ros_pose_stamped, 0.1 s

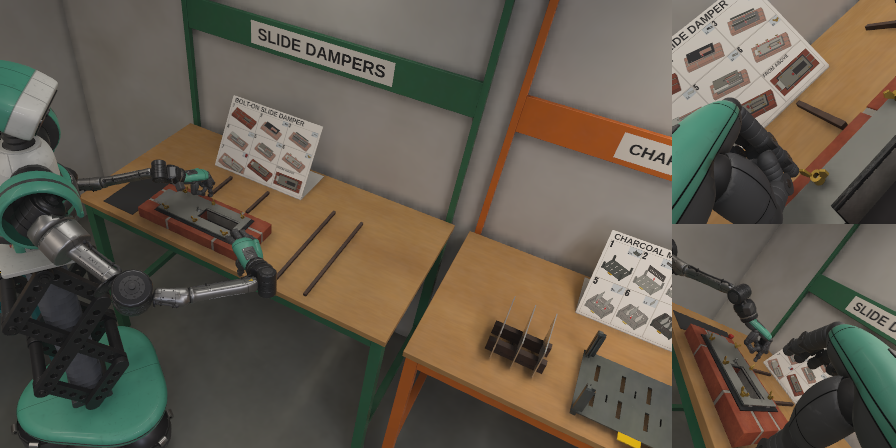R 475 -301 238, -1 65 -76, 0 76 65, 96, tips 15 -8 124, 21 102 125, 4 103 125, -13 103 121, -27 98 105. L 541 173 97, 34 -3 -94, -92 -19 -33, 0, tips 21 -44 80, 18 -48 125, 6 -44 75, -10 -40 66, -22 -39 59. Base. Camera 120 -1430 1397, 39 64 -66, 88 -46 8
right_pose: {position: {x: 0.4748, y: -0.3011, z: 0.2384}, orientation: {x: 0.002, y: -0.938, z: -0.345, w: 0.006}}
right_gripper: {position: 0.0957}
right_thumb: {thumb_x: 0.0152, thumb_y: -0.0081, thumb_z: 0.1242}
right_index: {index_x: 0.0208, index_y: 0.1023, index_z: 0.1253}
right_middle: {middle_x: 0.0044, middle_y: 0.1029, middle_z: 0.1252}
right_ring: {ring_x: -0.0125, ring_y: 0.1030, ring_z: 0.1212}
right_little: {little_x: -0.0272, little_y: 0.0983, little_z: 0.1054}
left_pose: {position: {x: 0.5410, y: 0.1727, z: 0.0973}, orientation: {x: -0.759, y: 0.627, z: -0.142, w: 0.099}}
left_gripper: {position: 0.0000}
left_thumb: {thumb_x: 0.0210, thumb_y: -0.0438, thumb_z: 0.0803}
left_index: {index_x: 0.0176, index_y: -0.0477, index_z: 0.1245}
left_middle: {middle_x: 0.0060, middle_y: -0.0437, middle_z: 0.0746}
left_ring: {ring_x: -0.0095, ring_y: -0.0399, ring_z: 0.0661}
left_little: {little_x: -0.0224, little_y: -0.0391, little_z: 0.0595}
base: {forward: 0.0000, left: 0.0000, turn_left: 0.000}

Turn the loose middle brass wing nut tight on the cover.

right_gripper: {position: 0.0960}
right_thumb: {thumb_x: 0.0152, thumb_y: -0.0082, thumb_z: 0.1241}
right_middle: {middle_x: 0.0044, middle_y: 0.1035, middle_z: 0.1252}
right_ring: {ring_x: -0.0125, ring_y: 0.1037, ring_z: 0.1220}
right_little: {little_x: -0.0280, little_y: 0.1015, little_z: 0.1033}
left_pose: {position: {x: 0.5396, y: 0.1721, z: 0.0964}, orientation: {x: -0.746, y: 0.644, z: -0.144, w: 0.096}}
left_thumb: {thumb_x: 0.0210, thumb_y: -0.0439, thumb_z: 0.0801}
left_index: {index_x: 0.0177, index_y: -0.0478, index_z: 0.1245}
left_middle: {middle_x: 0.0060, middle_y: -0.0437, middle_z: 0.0745}
left_ring: {ring_x: -0.0095, ring_y: -0.0399, ring_z: 0.0660}
left_little: {little_x: -0.0224, little_y: -0.0391, little_z: 0.0594}
base: {forward: 0.0000, left: 0.0001, turn_left: 0.000}
